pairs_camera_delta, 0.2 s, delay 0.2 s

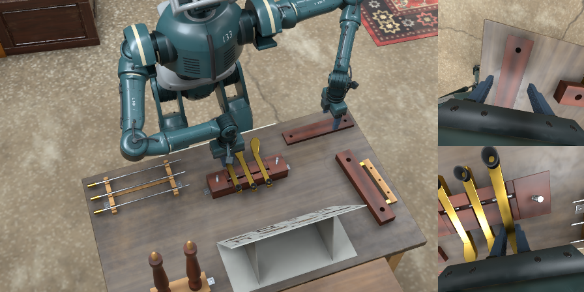R 30 55 2024, 3 58 81, -95 27 -16, 18. L 412 -103 2139, 2 58 81, 32 77 -56, 72. Base. Camera 1750, -2 -58 -82

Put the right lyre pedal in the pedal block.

R: position x=+0 y=+11 z=+15 rotation rx=-0.3 ry=-0.2 rz=-0.1 grip=-18 | L: position x=+0 y=+0 z=+0
